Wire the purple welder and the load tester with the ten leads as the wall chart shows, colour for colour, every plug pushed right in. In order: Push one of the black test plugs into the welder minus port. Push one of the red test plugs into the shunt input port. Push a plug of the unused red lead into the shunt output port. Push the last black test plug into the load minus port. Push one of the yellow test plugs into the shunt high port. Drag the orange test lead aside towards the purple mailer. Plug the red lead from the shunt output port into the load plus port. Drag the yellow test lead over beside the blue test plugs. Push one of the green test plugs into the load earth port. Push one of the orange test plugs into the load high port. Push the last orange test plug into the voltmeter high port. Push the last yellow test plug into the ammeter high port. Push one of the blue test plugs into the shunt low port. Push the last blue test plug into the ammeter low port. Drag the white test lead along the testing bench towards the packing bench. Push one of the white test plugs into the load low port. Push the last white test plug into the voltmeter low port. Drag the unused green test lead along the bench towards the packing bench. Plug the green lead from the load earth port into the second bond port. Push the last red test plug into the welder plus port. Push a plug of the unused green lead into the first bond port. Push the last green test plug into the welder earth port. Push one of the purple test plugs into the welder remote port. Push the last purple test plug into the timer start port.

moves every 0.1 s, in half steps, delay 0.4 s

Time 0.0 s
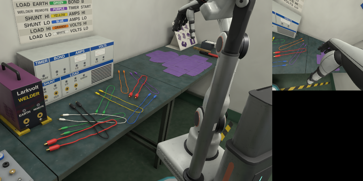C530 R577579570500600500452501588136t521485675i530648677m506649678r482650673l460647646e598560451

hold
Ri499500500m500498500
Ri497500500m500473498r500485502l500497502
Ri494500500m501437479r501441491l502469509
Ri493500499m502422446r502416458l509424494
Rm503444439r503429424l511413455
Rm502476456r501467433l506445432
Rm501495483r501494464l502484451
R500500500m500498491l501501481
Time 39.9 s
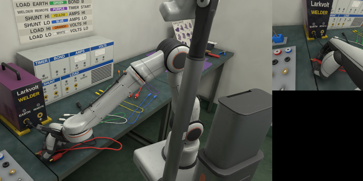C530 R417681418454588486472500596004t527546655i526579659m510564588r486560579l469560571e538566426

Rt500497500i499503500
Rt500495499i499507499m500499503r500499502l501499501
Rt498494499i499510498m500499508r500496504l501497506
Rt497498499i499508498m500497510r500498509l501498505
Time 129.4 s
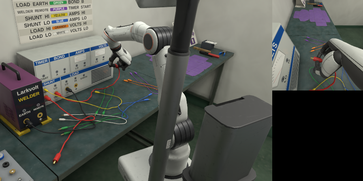C530 R477645573463589526586522547003t524549654i526582656m509564589r486561580l469559572e528561451

R444546420493482506500
R454554420490500502500
R458552421487512505500t504523488i505478487r499501499
R458544419485516514500t503520490i504480489
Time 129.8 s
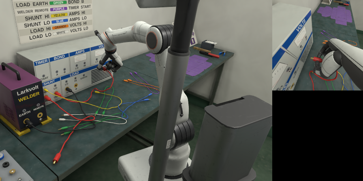C530 R458648560451587507560528575003t524549654i526582656m509564589r486561580l469559572e530558445

R460540437487516517500t503516493i503484492m500500499l500500499
R467546462491512516500t503519491i503482490
R474548485494506511500t503521489i503480488m499500500
R482538502t504524488i505478487m500500501l501500500
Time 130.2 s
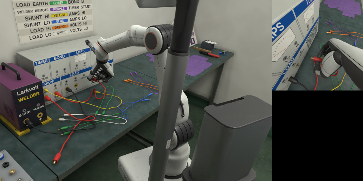C530 R447659542448585500556534575003t524549654i526582656m509564589r486561579l469559572e528557441

R491524506t504525487i505477486
R498510502
Rt505523488i504478487
Rt505519491i504482490m500500499r500501499l500501499
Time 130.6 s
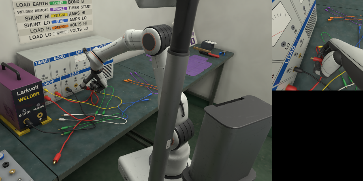C530 R438668533439579500559545568003t523549654i526582656m509564588r485561579l468559572e525558441

Rt504514494i502486493m500501497r500502498
Rt504511496i499489495m500501498r500501498
Rt504511495r499500500l501500500
Rm500499502r500499501l501499501
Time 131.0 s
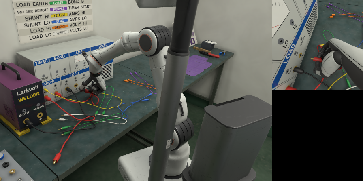C530 R437672534439579500558545567003t522549654i526582656m509564589r485561579l469560572e523559443

hold
hold
hold
hold
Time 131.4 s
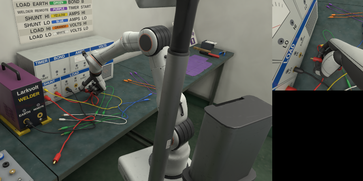C530 R437672534439579500558545567004t524548655i526583657m509565587r485562577l468561571e523559443

hold
R488498511
R474500524
R467502528
R471502525t503515493i502487493l501500501
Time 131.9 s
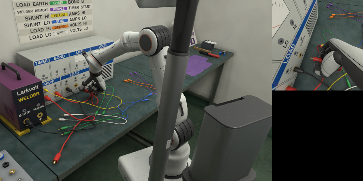C530 R437672534439579500558545567004t524548654i526583657m509564588r486561579l468560571e523559443

R479498519t503517492i502484492
R488498511t503520490i503482490
R495496505t503519491
Rt503515493i503487493m500500499r500501499l500500499
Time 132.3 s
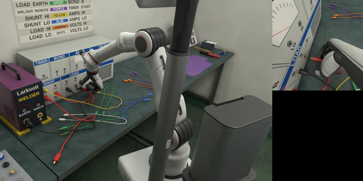C530 R431672539439579500558545567004t524548654i526583657m509564588r486561579l468560571e519562447

Rt502511495i500489495
hold
Rt503512495m500500501r499500500l501500501
hold
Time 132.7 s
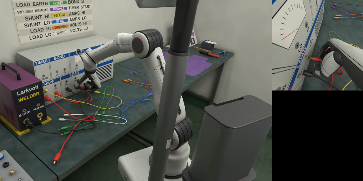C530 R428672541439579500558545567003t524548654i528582657m509564588r486561579l469560572e516564449

hold
R500498500500502500500
R495498503
R493498506500502498500
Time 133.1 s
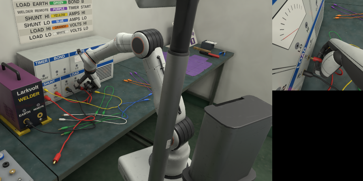C530 R428672541439579500558545567004t525548654i525583657m509564588r485562578l468560571e517564449

R493498506
R493496506
R495498505
R497498503
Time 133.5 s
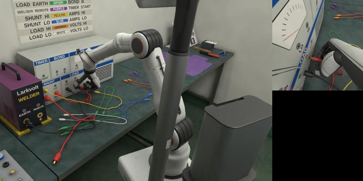C530 R427672542439579500559545567004t525548654i525583657m509564589r485562579l468560572e516564450

Rt502515494i502487493
Rt503517492i503484491
Rt503519491i503482490
Rt504523489i504479488
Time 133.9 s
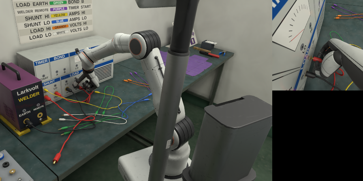C530 R426672543440580500560545566004t524548654i525583657m509564589r485562579l468560572e514566451

R497498503t505525487i505477486
R495498505
R493496506500498502500
R493494504
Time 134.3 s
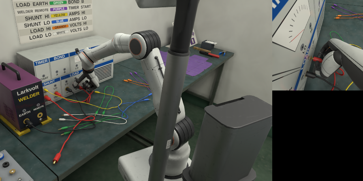C530 R426672543440580501560545566004t524548654i525582656m509564589r485562579l468560572e514566451

hold
hold
R495496503
R502496498
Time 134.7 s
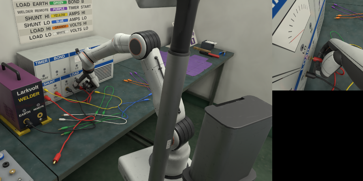C530 R426673543439579500560545566003t523549653i526582656m509564589r485562579l468560572e514566451

R510496490
R517496486
R519498486t504521490i504480489
Rt503517493i503484492m500501498r500501498l500501499
R502498500t503512495i502488495l500501498
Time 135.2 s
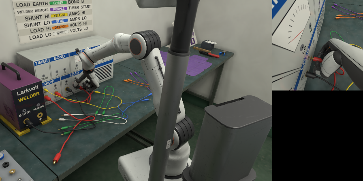C530 R426672543439579500560545566003t524549654i526582656m509564589r485562579l468560572e515566451

Rt503511495i501489495m500500499r500500499l500500499
Rm500499501l501499501
hold
hold
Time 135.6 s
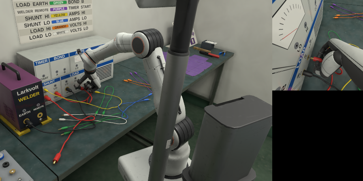C530 R428672541439579500559545567003t524549654i526582656m509564588r485562579l468560572e517564449

hold
R498496500m500500501r500500501
R495494503
R493494504
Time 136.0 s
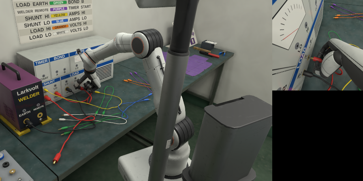C530 R428672541439579500559545566004t525548654i525583657m509564588r485562578l468560571e516564449

R493496504
R493496506
R493498506
R495498505
hold
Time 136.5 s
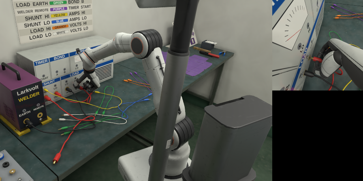C530 R427672542439579500559545567004t525548654i525583657m509564589r486562579l468560572e516565450

hold
Rt502514494i503487493
Rt502517492i503484491
Rt503519491i504482490
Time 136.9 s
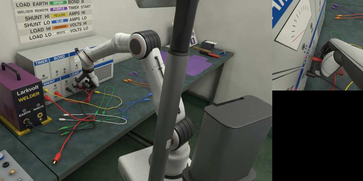C530 R425672543439580500559545566004t525548654i525583657m509564589r486562579l468560572e514566451

R500498500t503523488i504479487
R498498502t503520490i503481489
R493496504t503522489i502478487
R493496506500500500500t505524488i505477486
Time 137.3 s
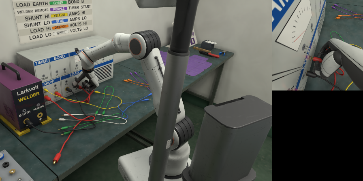C530 R425672543439579500559545566004t524548654i526583657m509564589r486562579l468560572e514566451

R491496506500502500500i505477486
R491496506498506498500
R491496504497508497500
R489498506497508497500
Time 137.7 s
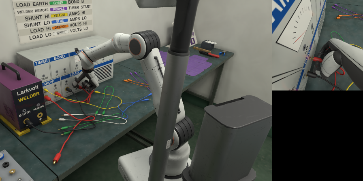C530 R425672544439579500560545566003t523549654i525583656m509564589r486562579l468560572e514566451

R488498509497508497500
R488498509497508497500
R486498509497510497500
R486498509497510495500
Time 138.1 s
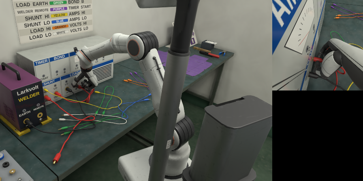C530 R424672544440580501563545563003t522549654i526582656m509564589r486562579l468560572e512568452

R486496511497508497500
R488498509498504498500
R488498509
hold
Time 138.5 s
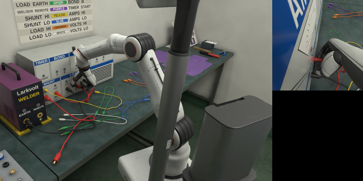C530 R423672545443582504568545557002t521549654i526582656m509564589r486562579l468560572e509570454

hold
R493498506504490501500t504512495i502487494
R497498505507482505500t500499500i500499500
R498498502506482507500i500501500
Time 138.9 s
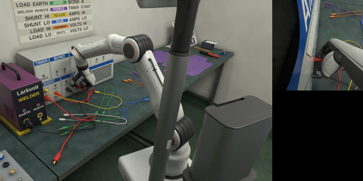C530 R422672546444583505572545553002t519550653i526583656m509564589r486562579l468560572e508571455

R502498500506484507500t500499500i500501500
R505498497503488503500t501498500i500501500
R505498497500492502500t501498500i500502500
Rt502495501i499506500m500498506r500497504l501498505
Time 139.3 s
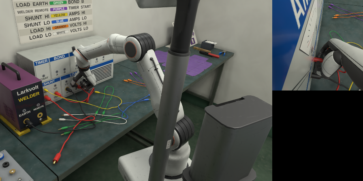C530 R422672546442581503566545560004t518548653i525583656m509564589r486562579l468560572e510570454

R505494497t504495501i499506500m500497510r500498504l501498504
R522478495t504497501i499504500m500497511r500497509l501497508
R544460495502500498500t503500500i500501500m499500509r500499505l501499504
R571456489505494493500m499501506
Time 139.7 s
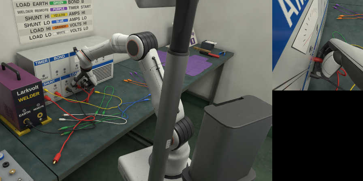C530 R422672545439579500559546566008t519546654i525586656m509564589r486562579l468560572e512568453

R591462485509484484500t501505500i500497500m500501505r500499507l501499505
R599474495516474472500t501506500i501495500
R601486511521468463500t501504500r500499505
R607500514517466457500t500502500i500495500
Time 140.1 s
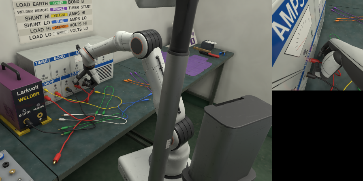C530 R429666544440580500559544567012t523542654i525591656m509561602r486558587l469556579e516565450

R614510506515466456500t500498500i499500500
R607514502512466459500t501503498i501495498m500500498r500500498l501500499
R595516502508468461500t500500501i500499500m499500500r500500501l501500500
R568528504506476470500t501503499i501496499m500500499r500500499
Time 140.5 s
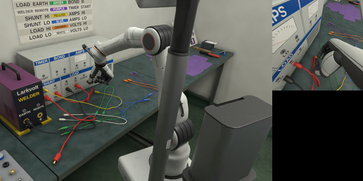C530 R451662544459591500551523583005t524548654i525587657m509562606r486557594l470555584e526558443

R541542501504484479500t500508497i501492497m500500496r500501496l500501497
R518546500503490487500t499500500i500501500m500500501r500500501l500500501
R502534500t499498501r500500502
R498518498r500500503
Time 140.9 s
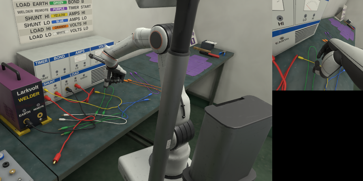C530 R474666546486599501533504594003t525549654i526584656m509561605r486557593l470555584e532555439

Rt500498501
hold
hold
hold
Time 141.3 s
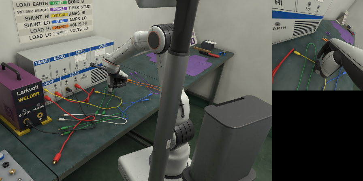C530 R477674546493600502527500596001t524550654i526584656m509561605r486557594l470555585e531556441

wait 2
R470514513
R445530522
R462536514500500498500
R496528501
R509520496
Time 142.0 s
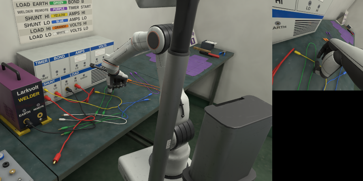C530 R477675546493600502528500596003t524549655i526585656m509562606r486557594l470555585e530556442

R507514496
R504508499
hold
hold
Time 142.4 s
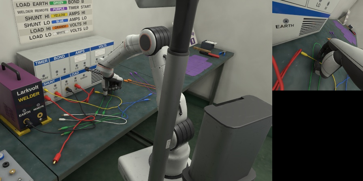C530 R470682549494600501528500596003t524549655i526585656m509562606r486557594l470555585e524561448

Rt500503501i499498501
Rt500506501i500496501
Rt500505500
R502502498t500504500i500495500
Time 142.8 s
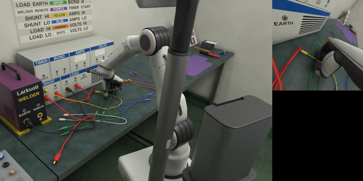C530 R471684549494600502527500596003t524549654i526585656m509562606r486557594l470555585e524561449

Rt500503500i500495500
Rt500503500i500495500
Rt500503500i500495500
Rt500504500i500495500
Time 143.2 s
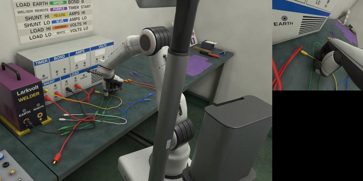C530 R471684549494600502528500596000t524554655i526581657m509561605r486557594l470555585e524561448

Rt500504500i501495500
Rt500505499i501495499
Rt500501499i500499499
Rt501507496i501493496m500501498r500500498l500501498
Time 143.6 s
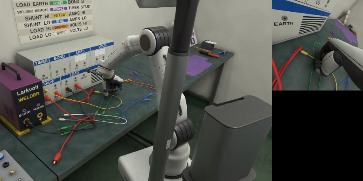C530 R471684549494600502528500596000t524556655i526577657m509561605r486557594l470555585e524561449

Rt502512493i502488493m500500495r500500496l501500496
Rt502516491i503485491r500500496l501501496
Rt502515492m500500495r500500496l501501496
Rm500500495r500500496l501501496
Rr500500496
